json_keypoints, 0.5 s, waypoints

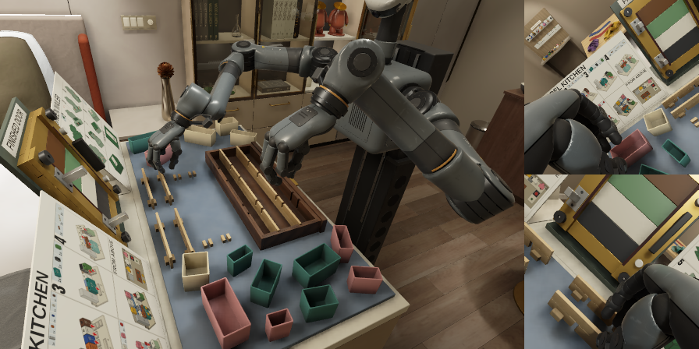R 690 -122 97, 4 2 -100, 99 17 4, 15, tips 17 31 123, 25 63 125, 6 63 124, -13 40 67. L 553 302 310, 0 0 -100, -100 0 0, 15, tips 17 -31 123, 25 -63 124, 6 -63 125, -13 -41 66. Base. Camera 826 705 632, -41 -72 -56, -89 45 7
{"right": {"points": [685.3, -124.1, 217.2, 672.6, -124.7, 96.6, 707.1, -118.9, 98.0], "thumb": [16.9, 31.3, 123.3], "index": [25.0, 63.0, 124.9], "middle": [5.6, 62.6, 124.3], "ring": [-13.1, 40.2, 66.7]}, "left": {"points": [553.0, 302.1, 430.0, 535.3, 302.1, 310.1, 570.6, 302.1, 310.0], "thumb": [17.0, -31.1, 123.3], "index": [25.0, -63.0, 124.5], "middle": [5.6, -62.9, 124.5], "ring": [-13.1, -40.7, 66.4]}, "base": [0.0, 0.0, 0.000]}

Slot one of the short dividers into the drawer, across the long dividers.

{"right": {"points": [696.5, -127.7, 201.1, 684.0, -127.6, 80.5, 719.0, -126.1, 81.9], "thumb": [17.0, 31.5, 123.3], "index": [24.7, 63.1, 124.9], "middle": [5.6, 62.7, 124.3], "ring": [-13.1, 39.8, 66.6]}, "left": {"points": [552.9, 302.0, 429.8, 534.9, 302.0, 309.9, 570.8, 302.0, 309.8], "thumb": [17.1, -30.9, 123.5], "index": [24.9, -63.3, 124.7], "middle": [5.6, -63.3, 124.6], "ring": [-12.9, -40.5, 66.6]}, "base": [0.0, 0.0, 0.001]}
